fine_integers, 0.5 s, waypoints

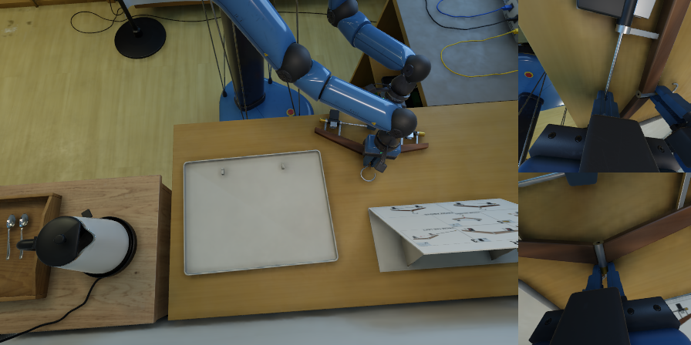R 613 34 17, 7 -7 -100, 68 74 0, 13. L 516 126 20, 12 -37 -92, 69 -64 34, 4. Base. Camera 699 -437 897, -27 16 -95, 54 84 -2
61324,3413,1657,11068,28433,-567,1339,51578,12601,1958,25301,10591,-512,385,0,0,0

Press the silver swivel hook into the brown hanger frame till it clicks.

61380,3293,1623,11036,28321,-596,2839,51428,12687,1925,25353,10633,-597,0,8,0,-2
